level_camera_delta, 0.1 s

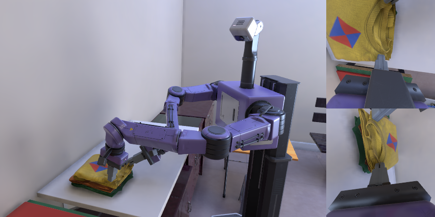R -137 535 929, -87 49 2, -49 -87 11, 2. L -195 531 804, -17 98 12, 87 20 -46, 0. Base. Camera 610, 0 30 95, 100 0 0

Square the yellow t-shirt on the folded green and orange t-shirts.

R502500499500500500498 L502506497500500500501 B500500500
